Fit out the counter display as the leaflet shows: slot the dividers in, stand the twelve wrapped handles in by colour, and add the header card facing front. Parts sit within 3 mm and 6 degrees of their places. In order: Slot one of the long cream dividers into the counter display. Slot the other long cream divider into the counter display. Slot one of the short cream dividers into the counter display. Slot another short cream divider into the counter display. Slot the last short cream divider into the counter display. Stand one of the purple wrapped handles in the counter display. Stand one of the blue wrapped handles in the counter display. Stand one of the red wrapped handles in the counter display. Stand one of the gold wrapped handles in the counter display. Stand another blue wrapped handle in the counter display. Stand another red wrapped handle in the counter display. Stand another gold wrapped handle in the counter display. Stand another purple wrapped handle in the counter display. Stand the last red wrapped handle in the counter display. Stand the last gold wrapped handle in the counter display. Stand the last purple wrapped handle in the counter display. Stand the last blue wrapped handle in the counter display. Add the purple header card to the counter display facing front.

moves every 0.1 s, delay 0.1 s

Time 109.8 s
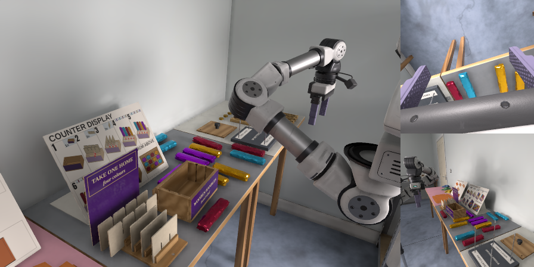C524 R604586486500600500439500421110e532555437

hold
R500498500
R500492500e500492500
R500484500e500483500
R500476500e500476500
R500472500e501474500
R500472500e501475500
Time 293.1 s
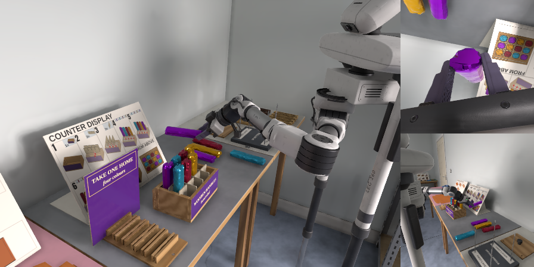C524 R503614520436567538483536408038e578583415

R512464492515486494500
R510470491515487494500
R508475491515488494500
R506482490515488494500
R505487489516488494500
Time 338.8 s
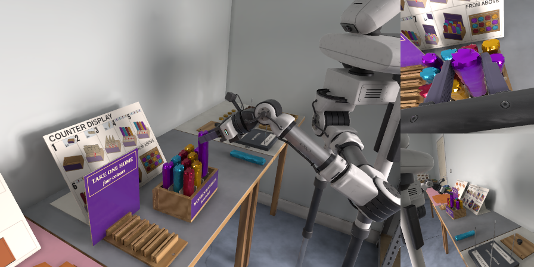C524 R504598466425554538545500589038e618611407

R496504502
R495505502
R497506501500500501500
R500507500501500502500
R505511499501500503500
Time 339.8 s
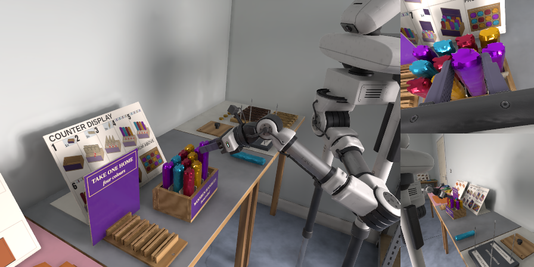C524 R505607466422550538545502589038e623621409

hold
hold
R501514500
R501527500499500499500
R500530499
R499523499
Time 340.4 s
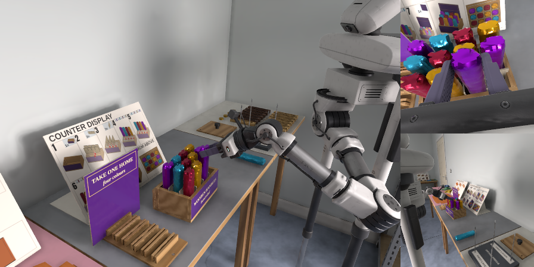C524 R506613466422551538545502589038e625626411

R499514499
R500505500500500500500
hold
hold
R500500500
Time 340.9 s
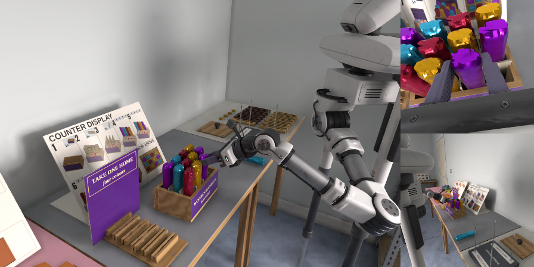C524 R505618466423551538545502589038e626628412

R500501500
R500502500
R500503500
R500503500
R500503500500500500510
R500501500500500500505
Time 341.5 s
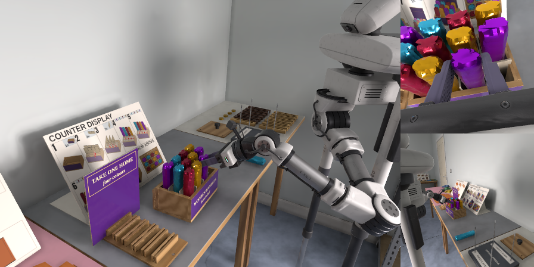C524 R505619466423551538545502589038e627629413

hold
hold
hold
hold
hold
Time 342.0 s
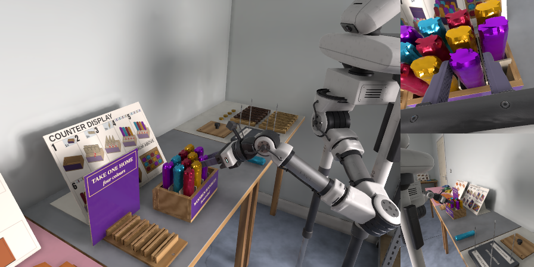C524 R505619466423551538545502589043e627629413

hold
R503493499
R506486499500500499508
R509480502499500498500
R511480508497500495500
R511483516496500492500
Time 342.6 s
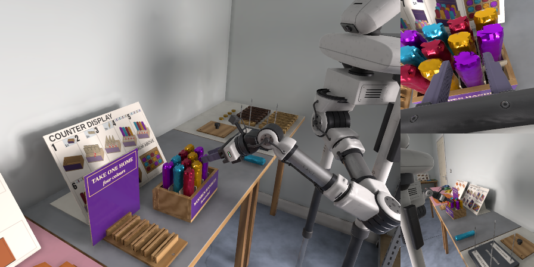C524 R509613467424554537545502589044e626622410

R511487523494500489500
R511492531492500486500
R512496536491500484500
R512500539491500483500
R512502539491500483500
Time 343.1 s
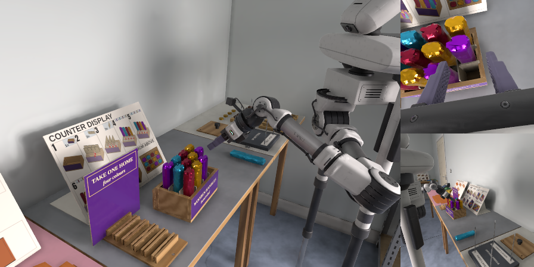C524 R515609482440575528545504589051e609598405

R513505538491501483500
R513508537491501482500
R513512536491501482500
R513515536491500482500
R514518535491500482500
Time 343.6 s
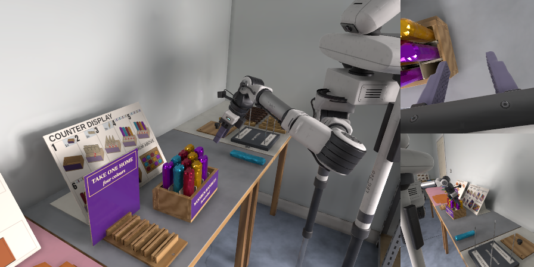C524 R522614501466593514547504588051e583576413

R514518534491501482500
R515519534491501482500
R515518534491501483500
R514518535491501483500
R514517535491501482500
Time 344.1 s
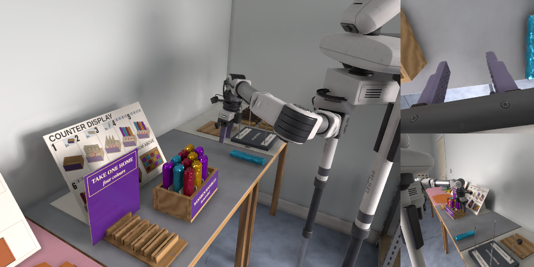C524 R529623518495600498550504587051e559567432

R513517535491500482500
R513517536491500482500
R512517537492500483500
R511516539492501482500
R510515540492501482500
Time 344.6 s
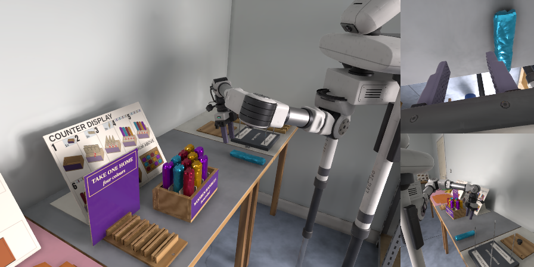C524 R536631536526595482551502586051e540570458

R509515540492500483500
R507513534493500485500e482514550
R506510527495500488500e489504542
R503505515497500494500e496496523
R501502506
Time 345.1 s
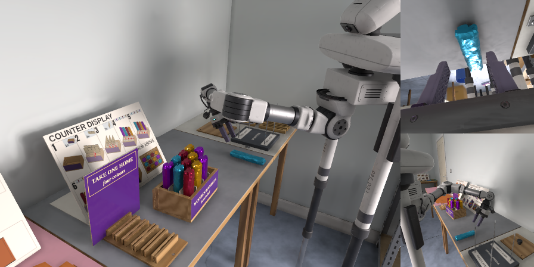C524 R539637552547584472551500586051e532574481

hold
hold
R504508497497501495500
R508517495494501490500
R511523493493501487500e495517514
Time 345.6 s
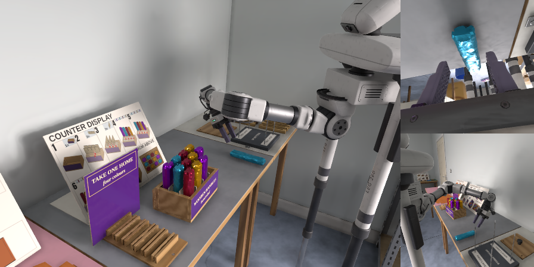C524 R541640551552580468552500585051e531577483

R510522494493501487500e497509514
R507513496e498504511
R503505499498500497500e499502506
Re500500500
hold
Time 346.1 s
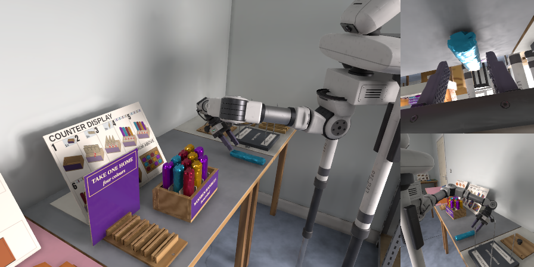C524 R543646549560571463553500585051e530580487

hold
R501508499
R503515498
R504519497
R503517497
R502511498
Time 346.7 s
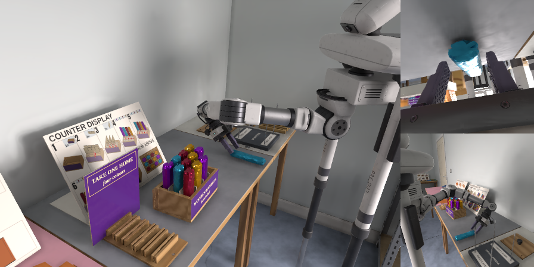C524 R544651549560571463553500585051e530583486

hold
hold
R500500500500500500496
hold
hold
R500500500500500500496
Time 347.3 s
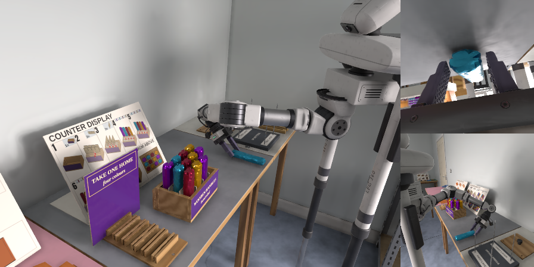C524 R545653548560571463553500585047e530584486

R500500500500500500496
R500500500500500500496
R500500500500500500496
R500500500500500500496
R500500500500500500496
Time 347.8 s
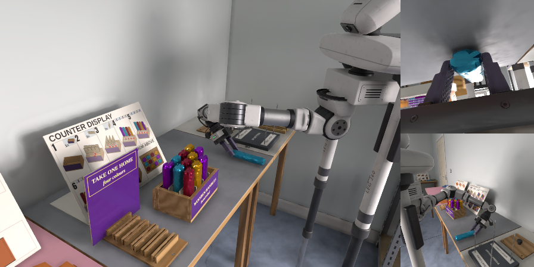C524 R545653548560571463553500585040e530584486

hold
R500500500500500500496
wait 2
R499487498501500501500
R497474494502500503500
R495468486504500508500
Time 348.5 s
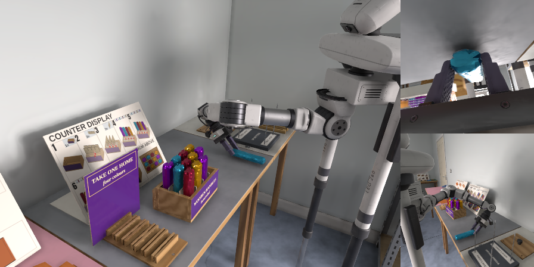C524 R544649547559572464553500585039e530580484

R493471478505500511500
R490473470507499515500
R488473467508499516500
R488473465509499517500
R488474465509500517500e531479448
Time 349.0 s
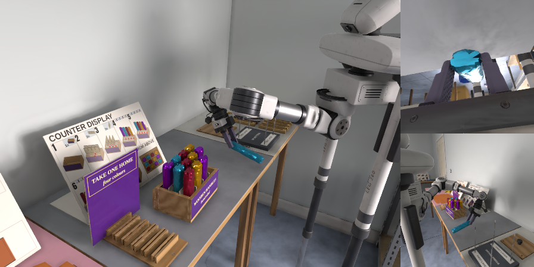C524 R539635533539589475551502586039e540564462

R488474465509500518500e533491446
R488474466509499518500e536493448
R488473466509499518500e541490451
R489473466508499517500e541500453
R489472466509499517500e541515453
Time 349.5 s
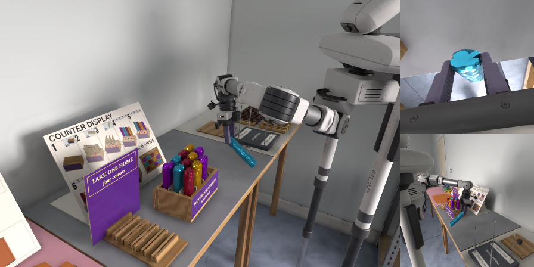C524 R533621516509599491550504587039e559559436

R488472465509499517500e543518456
R488472465509499517500
R489472466509499517500
R489472467509499518500e553512468
R489472467510500518500e555514472
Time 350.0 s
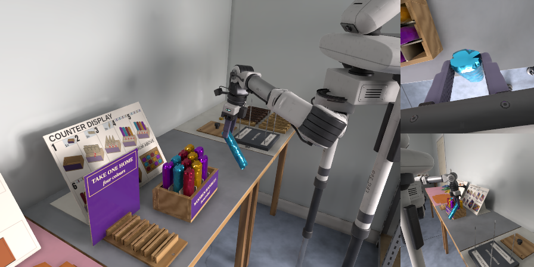C524 R527607499479597507547504588039e582567416

R490473468510500517500e550520477
R490475470510499517500e545529480
R490477472510499517500
R490479474510499517500
R490481476510499517500
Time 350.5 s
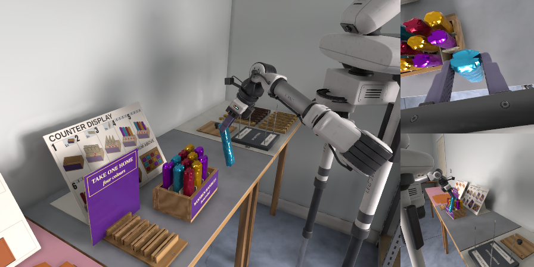C524 R522595484451584524546501589039e605581406

R490485477509499516500
R488494479507500512500
R486503483504500508500
R490507490
hold
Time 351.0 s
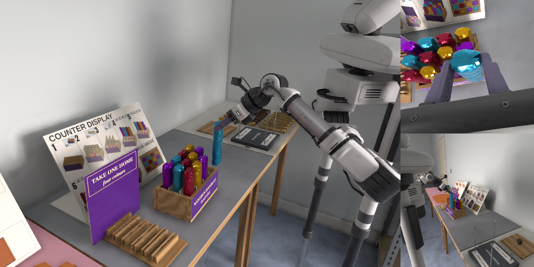C524 R516592475437571532545500589039e613596405

R500501500500500500500
hold
hold
R489503504500500499500
R480507506499500498500
R481511506499500497500
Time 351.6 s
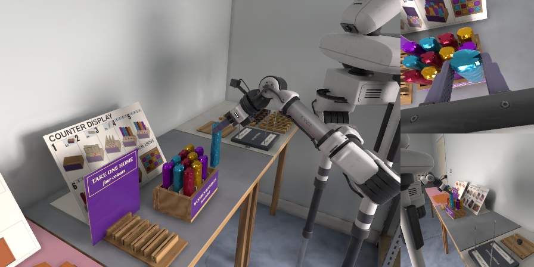C524 R514593475437571532545500589039e609595405

R490512503499500497500
R497509501
R498506501
R497505502
R496505502
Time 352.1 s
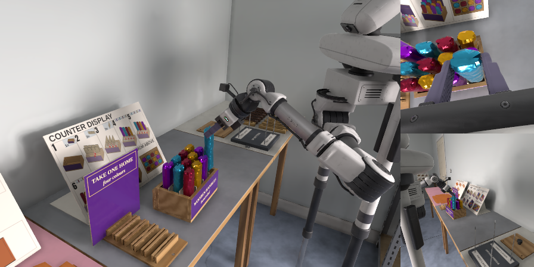C524 R509598477440574531545500589039e606595405

R496505502
R497505502
R499506501500500501500
R502508500501500502500
R507515498501500504500
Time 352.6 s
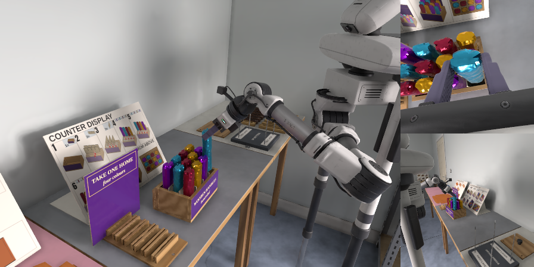C524 R508601478439573531545500589039e606597405

R510519498500500504500
R508514499
hold
R501501501
hold
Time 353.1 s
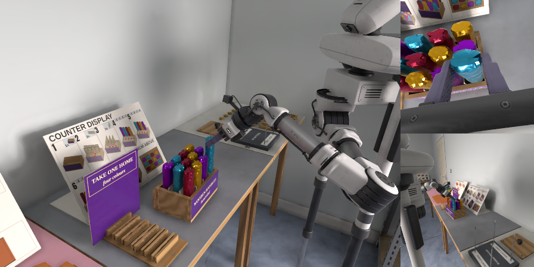C524 R511607477436571531545502589039e611603405

R500500500
R500508500
R501521500499500500500
R501529500499500500500
R500527499
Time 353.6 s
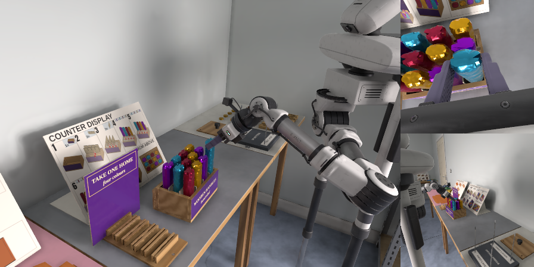C524 R511612477436571530545502589039e613607406

R499519499
R499509500501500499500
hold
R500499500500500500500
hold
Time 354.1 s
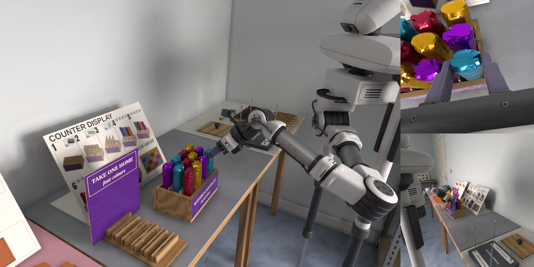C524 R511619477437571531545501589039e614610406

hold
R499501499
R499502498
R499502498
R500502499500500500510
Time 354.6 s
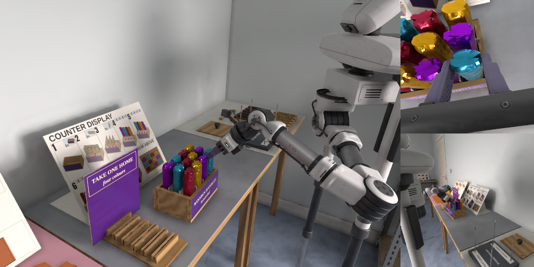C524 R510619476437571531545502589039e614611407

R500502500500500500505
hold
hold
hold
hold
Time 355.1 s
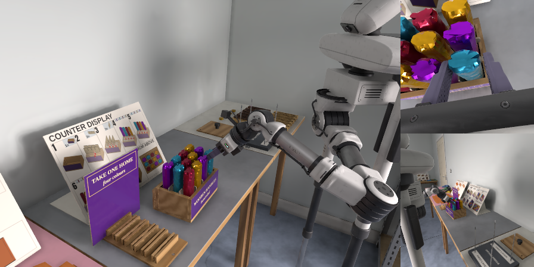C524 R510620476437571531545502589044e614611407

hold
hold
R502487497500499500500
R502475494500498499496
R495469489500495498500
R486473485501492496500
